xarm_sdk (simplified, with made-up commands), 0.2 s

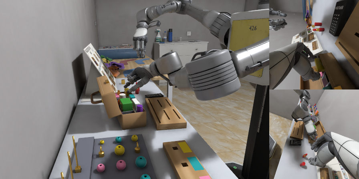R 504 -312 211, 0 0 -100, 47 88 0, 31, tips 15 27 134, 25 74 135, 7 74 135, -11 43 71. L 610 -108 87, 80 7 -60, -13 99 -6, 38, tips 13 -14 134, 16 -88 136, 7 -47 80, -11 -44 71. Base. Camera 698 730 354, -13 -94 -31, -99 15 -3
right.set_servo_cartesian([504.2, -311.6, 210.6, 180.0, -0.3, 152.0])
right.set_gripper_position(251)
right.move_thumb(14.7, 27.1, 134.2)
right.move_index(25.3, 73.9, 135.4)
right.move_middle(7.3, 74.0, 135.4)
right.move_ring(-10.8, 43.3, 71.1)
left.set_servo_cartesian([610.2, -107.7, 87.0, -174.1, 53.1, -167.9])
left.set_gripper_position(308)
left.move_thumb(12.6, -13.9, 134.1)
left.move_index(16.2, -87.8, 135.5)
left.move_middle(7.0, -47.5, 80.3)
left.move_ring(-10.6, -43.7, 70.9)
base.move(0.0, 0.0, 0.0)

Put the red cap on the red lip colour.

right.set_servo_cartesian([507.1, -312.7, 216.5, 179.8, -0.1, 160.0])
right.set_gripper_position(258)
right.move_thumb(14.8, 26.5, 134.2)
right.move_middle(7.3, 74.6, 135.4)
right.move_ring(-10.8, 43.5, 70.9)
left.set_servo_cartesian([607.5, -98.5, 115.9, -173.7, 49.6, -166.6])
left.set_gripper_position(304)
left.move_thumb(12.1, -13.4, 134.1)
left.move_index(16.3, -87.9, 135.5)
left.move_middle(7.0, -47.5, 80.4)
left.move_ring(-10.6, -43.7, 71.0)
